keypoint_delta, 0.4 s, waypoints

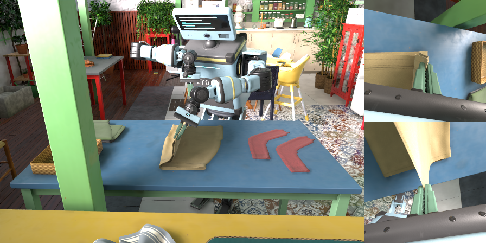R 39 459 1521, 1 100 4, -99 0 10, 2. L -31 521 1086, -48 82 -30, -87 -40 28, 3. Base. Camera 663, -1 38 92, 100 2 0

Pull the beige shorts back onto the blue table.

R610611490494500490503500491 L585583481477488522467489523
